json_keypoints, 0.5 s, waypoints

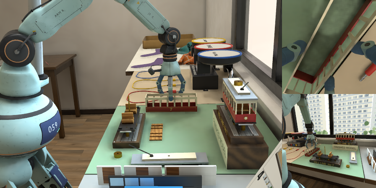R 485 286 66, 0 -1 -100, -10 100 -1, 73, tips 0 -46 147, 38 23 147, -37 23 147. Base. Camera 654 -997 478, -22 93 -30, 98 21 -6
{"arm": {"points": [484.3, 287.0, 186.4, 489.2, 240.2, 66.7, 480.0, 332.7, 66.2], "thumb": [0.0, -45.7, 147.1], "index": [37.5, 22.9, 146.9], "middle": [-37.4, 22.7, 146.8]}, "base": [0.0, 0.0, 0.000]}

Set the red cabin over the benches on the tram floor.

{"arm": {"points": [484.7, 286.0, 206.9, 487.8, 250.2, 86.8, 481.3, 322.4, 87.1], "thumb": [0.0, -33.2, 144.7], "index": [27.6, 13.9, 144.3], "middle": [-27.4, 13.8, 144.2]}, "base": [-0.8, -0.3, 0.000]}
